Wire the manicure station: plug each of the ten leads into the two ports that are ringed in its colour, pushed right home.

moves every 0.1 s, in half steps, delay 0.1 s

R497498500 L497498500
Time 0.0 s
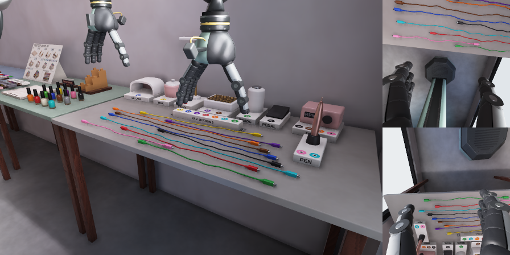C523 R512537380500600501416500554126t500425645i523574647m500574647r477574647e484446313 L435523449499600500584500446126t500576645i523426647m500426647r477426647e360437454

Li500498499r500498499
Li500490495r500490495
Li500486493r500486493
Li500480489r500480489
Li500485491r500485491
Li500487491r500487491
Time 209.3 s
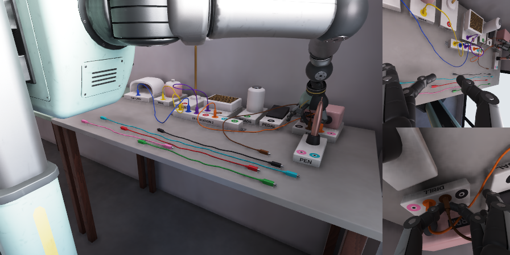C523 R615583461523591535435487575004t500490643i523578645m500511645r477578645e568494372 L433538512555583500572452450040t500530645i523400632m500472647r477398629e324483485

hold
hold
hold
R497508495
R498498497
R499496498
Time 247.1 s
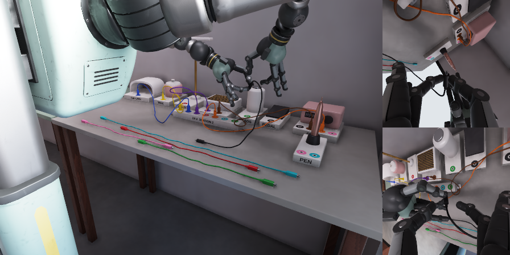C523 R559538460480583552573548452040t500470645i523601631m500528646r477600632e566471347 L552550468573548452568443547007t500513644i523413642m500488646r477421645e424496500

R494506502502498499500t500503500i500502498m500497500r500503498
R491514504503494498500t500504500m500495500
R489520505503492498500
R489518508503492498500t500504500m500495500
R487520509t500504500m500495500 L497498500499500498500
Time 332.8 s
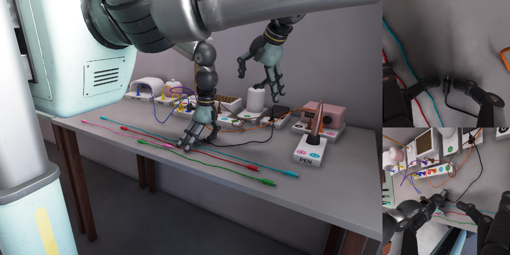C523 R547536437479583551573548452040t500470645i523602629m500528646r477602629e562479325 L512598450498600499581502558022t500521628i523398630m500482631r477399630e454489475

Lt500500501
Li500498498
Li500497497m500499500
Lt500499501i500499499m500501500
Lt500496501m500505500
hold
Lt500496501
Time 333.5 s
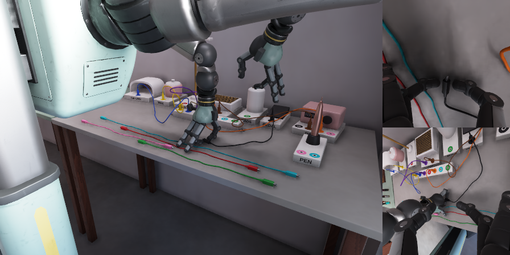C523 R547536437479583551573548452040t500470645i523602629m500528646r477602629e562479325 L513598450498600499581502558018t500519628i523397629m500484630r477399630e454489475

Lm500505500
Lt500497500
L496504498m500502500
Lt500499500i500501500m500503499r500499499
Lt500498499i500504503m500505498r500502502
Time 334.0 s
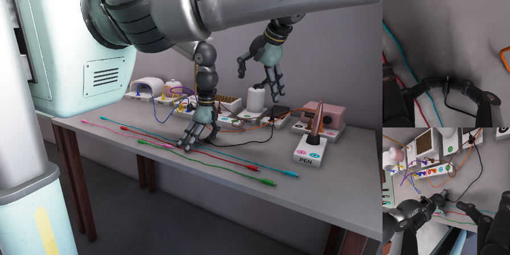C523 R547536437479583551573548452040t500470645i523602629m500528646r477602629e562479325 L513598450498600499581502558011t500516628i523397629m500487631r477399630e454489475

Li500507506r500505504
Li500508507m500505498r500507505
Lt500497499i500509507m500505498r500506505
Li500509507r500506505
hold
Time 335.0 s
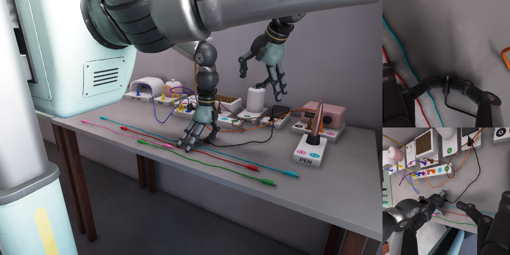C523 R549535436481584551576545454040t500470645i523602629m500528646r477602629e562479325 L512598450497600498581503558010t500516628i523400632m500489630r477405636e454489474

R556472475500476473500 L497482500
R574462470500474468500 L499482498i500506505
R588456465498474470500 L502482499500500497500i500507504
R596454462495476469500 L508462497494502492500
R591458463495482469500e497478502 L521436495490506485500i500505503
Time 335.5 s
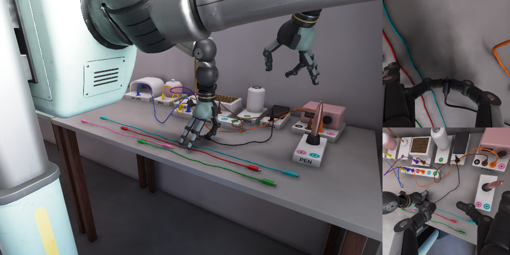C523 R569526428491588547593524473040t500470645i523602629m500528646r477602629e562478324 L513594450499600498582502558010t500516628i523410639m500489630r477408638e453486475

R577464470499496471500 L545420491486508476500i500506504
R563472478503510473500 L563414482484510470500
R538490491498510480500 L576418479481512467500e481476515
R517504503491504487500 L584422477480512465500i500501500
R501510509490498492500 L585428482482510464500
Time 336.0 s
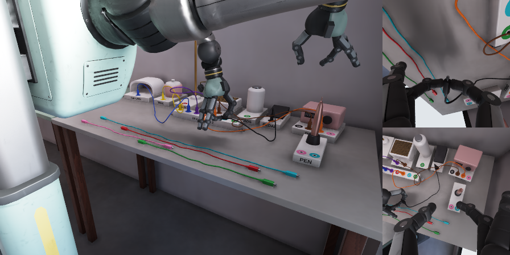C523 R587521423511589544596501473040t500470645i523602629m500528646r477602629e561475324 L532571445526595481585486550010t500516629i523417643m500489630r477408638e446477482

R494508509493498497500 L585430482482510464500
L587426478484510463500i500501500
L586424476485510462500
L585428475485510462500t500496499m500505498
L586430476484508463500
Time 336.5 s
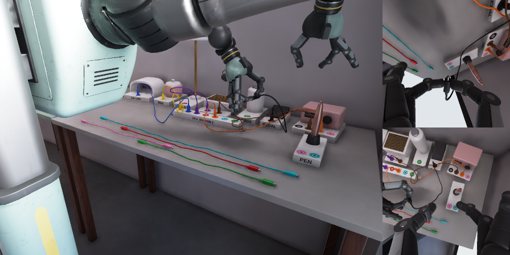C523 R587522424512590541597499474040t500470645i523602629m500528646r477602629e561474325 L557551439553577464582465546008t500515628i523418643m500490630r477408638e446480483

L588434475485508462500
L586440474486508463500
R497498500 L577454470489506466500
L563472471490504472500
L547486472493502480500
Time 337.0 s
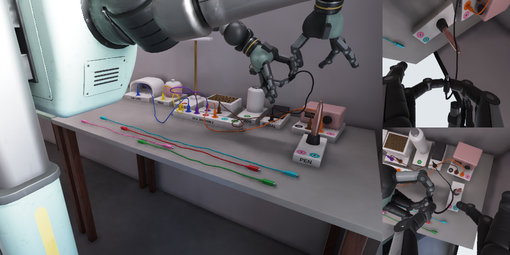C523 R587522424512590541597499474040t500470645i523602629m500528646r477602629e561473325 L579538432569555453572448546008t500515629i523418643m500490631r477409638e452486478

L531496478497500485500
L519500485
L507500493
L500498497
hold
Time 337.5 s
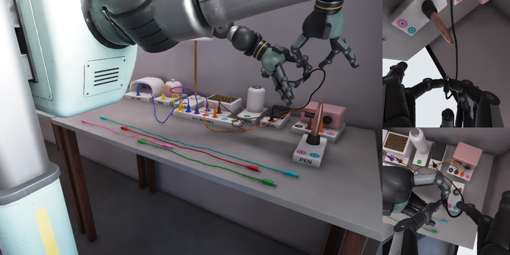C523 R587522424512590541597499474040t500470645i523602629m500528646r477602629e561473325 L586537428573548452568443546008t500515629i523418643m500490631r477409638e456491472

hold
R500508497507500520500t500503500m500499500
R505518497513500540500t500506500m500495500
R507522495513500547500
R505522497514500544500t500506500m500495500e501504502
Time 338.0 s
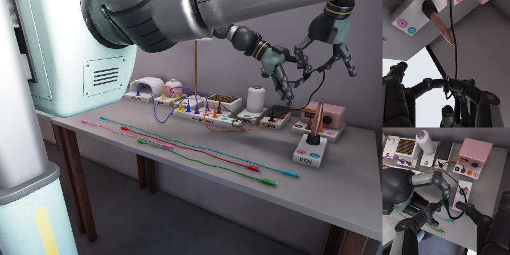C523 R587525424495588547595519475034t500473645i523602629m500526646r477602629e561476325 L586537428573548452568443547008t500515629i523418643m500490631r477409638e456491471

R497522502510500528500t500506500m500495500
R491518504t500506500m500495500
R488514504t500506500m500495500 L494496499
R492508503t500506500m500495500
Rt500506500m500495500
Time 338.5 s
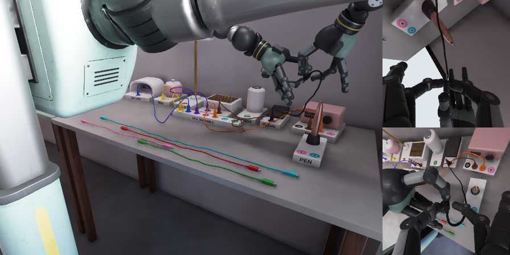C523 R587530425480584551590536476019t500481645i523602629m500519646r477602629e562478324 L586537428573548452568443547008t500515629i523418643m500490631r477409638e456491472

Rt500506500m500495500
Rt500506500m500495500
Rt500506500m500495500
Rt500508497m500489496r500499501
Rt500524486i500497503m500465479r500497503
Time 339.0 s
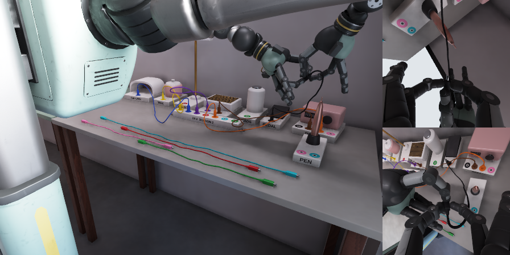C523 R587530425480584551590536476009t500488646i523602629m500514647r477602629e562478324 L586537428573548452568443547008t500515629i523418643m500490631r477409638e456491471

Rt500537473i500494505m500449457r500494505
Rt500540469i500494505m500446449r500494505
Ri500494505m500446450r500494505
Rt500538471i500494505r500494505
Ri500493505r500493505
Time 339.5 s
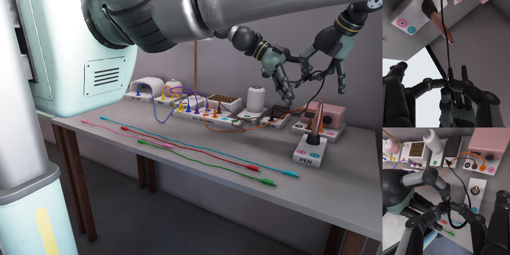C523 R587531425480584551590536476004t500491644i523595636m500513646r477595636e562478324 L586537428573548452568443547008t500515629i523418643m500490630r477409638e457491471

Rr500493504
Rr500493504
R498496497i500496502r500493504
Ri500496503r500493504
Ri500495503r500493504
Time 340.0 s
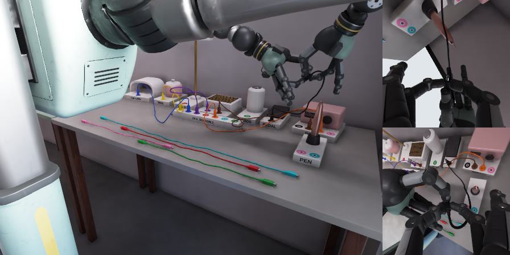C523 R587531425480584551590536476004t500491644i523588640m500513646r477585642e562478324 L586537428573548452568443547008t500515629i523418643m500490630r477409638e457491471

hold
Ri500500499r500497501
Ri500499500 Lt500498499m500502499
Ri500498501r500498500 Lt500500499m500501500
Ri500495502 Lt500501500m500499500
Lt500501500
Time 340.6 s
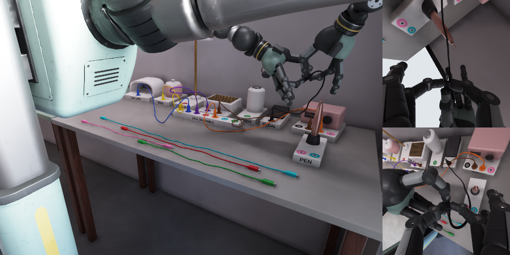C523 R587531425480584551590536476004t500491644i523584643m500513646r477578645e562478324 L586537428573548452568443547008t500515629i523418643m500489631r477409638e457491471

Lt500501500m500499500
Ri500498501 Lt500502500m500498500
Lt500506500i500499499m500494500r500499499
R496496501 Lt500509500i500490494m500491500r500494496
Lt500511501i500484491m500489500r500493494
Lt500511500i500485491m500488500r500491493
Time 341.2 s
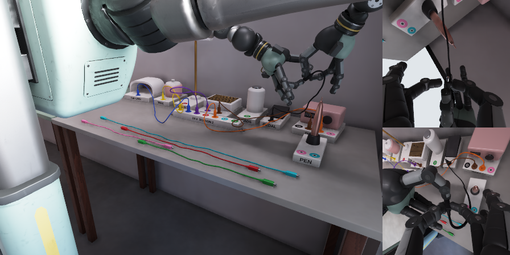C523 R587530425480584551590536476004t500491644i523578645m500513646r477577645e562478324 L586537428573548452568443547022t500522629i523413640m500482631r477406636e456491471

Lt500507500i500490492
Li500495495r500495496
Lt500501500
Li500493494
hold
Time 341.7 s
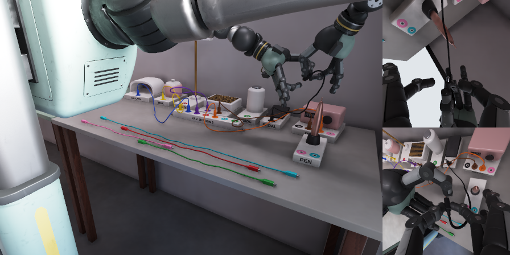C523 R587530425480584551590536476004t500491644i523578645m500513646r477577645e562478324 L586537428573548452568443547040t500530629i523403634m500472631r477398630e456491471

Li500496496
hold
hold
R499496496 L492494503i500499499
R503494493 L481488508
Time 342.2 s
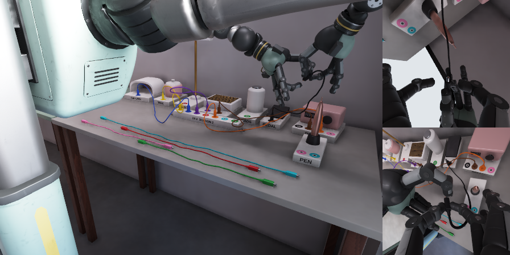C523 R587530425480584551590536476004t500491644i523578645m500513646r477577645e562478324 L586537428573548452568443547040t500530629i523398630m500472631r477398630e456491471

R507488493497510502500 L472478520
R511484492491524509500 L466466531
R509482499487540516500 L467454540
R504486512483558524500 L477446548
R497490524482570527500 L471444550503502500500
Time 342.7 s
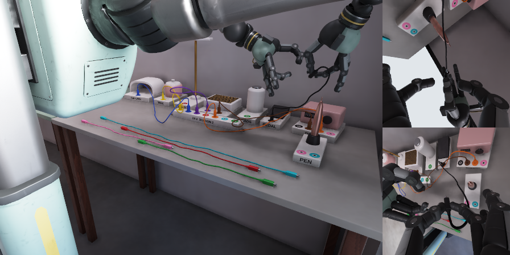C523 R590527425485586549574543448004t500491644i523578645m500513646r477577645e562475326 L579527437574548452567443547040t500530629i523397629m500472631r477398630e449486481

R495492535482574527500e505470535 L448446551507502500500e456454538
R490494549482576527500 L423458554513502498500e436452552
R482494561484578526500 L401482554519504499500
R477500568487578524500 L393502553523506501500
R479502568489576522500 L395510549524508500500
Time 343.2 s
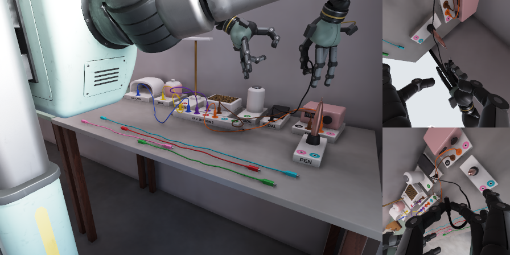C523 R588526437494590543517543412004t500491644i523578645m500513646r477577645e563469335 L561520451573553456568438539040t500530629i523397629m500472631r477398630e435476492

R482506569492578523500 L394514547524508500500
R484508568493578522500 L397514548523508501500
R485510566495580521500e499482579 L395512549523508501500e415472525
R487512568497582520500e495484584 L392512551526508502500
R489514564498582518500e493490581 L392512551526508502500
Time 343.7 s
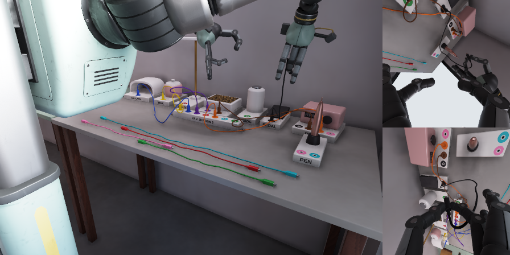C523 R584530458505593537439532427004t500491644i523578645m500513646r477577645e564463358 L530524466570563465570431517040t500530629i523397629m500472631r477398630e405467504

R492516555500582517500 L392514551524508503500
R497514544501580516500 L394512550524508503500
R497512534503580515500 L394514550524508503500
R497508527505582514500 L394512550522510504500e407490497
R495506518506582513500e488492542 L394512550522510504500e410492490
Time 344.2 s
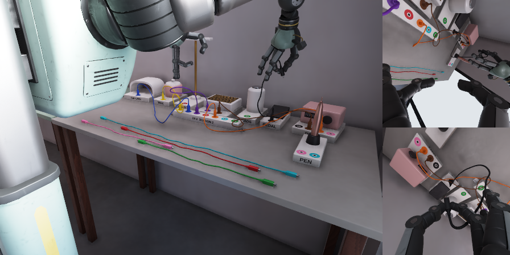C523 R584534469515594530404520483004t500491644i523578645m500513646r477577645e563463372 L504528478567570474572431498040t500530629i523397629m500472631r477398630e384464505

R496504512511582512500e487488534 L394514550524508503500e408496487
R496502505512582511500e487488531 L392514549522508504500
R497500502512580511500e486486529 L394512550523510506500
R497498500513580508500e486486529 L395512552523510506500
R499498498513574508500e487488526 L395514549523510506500
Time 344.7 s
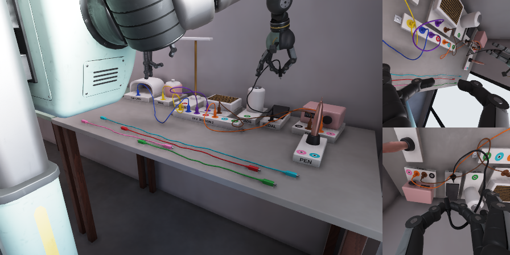C523 R583535471527593524422506562004t500491644i523578645m500513646r477577645e559459381 L472532494562577485573436475040t500530629i523397629m500472631r477398630e353465499

R499498498512562506500 L395514549522510507500
R499498498511548505500e491496519 L394514550522510507500
R499498498508532501500e490488514 L397512548522510507500
R498498497504520499500 L406510544522508507500
L419508537517508507500
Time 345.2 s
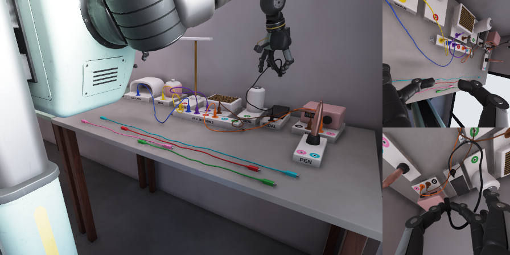C523 R583535471532593520452498587004t500491644i523578645m500513646r477577645e557457384 L447536506558581495572445458041t500530629i523397629m500472631r477398630e334472491

R500500497 L437508529513506505500
R503500498501500502500 L456504521510504503500
L470502513
L485500506
L491500501501500502500
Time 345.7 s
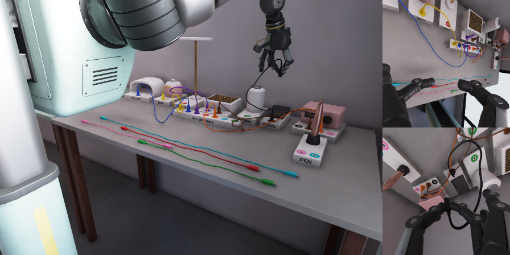C523 R583535471532593520454497589004t500491644i523578645m500513646r477577645e557457384 L434538513556583499572451450041t500530629i523397629m500472631r477398630e325480485

L497498500
hold
hold
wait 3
R500500497 L502498496
hold
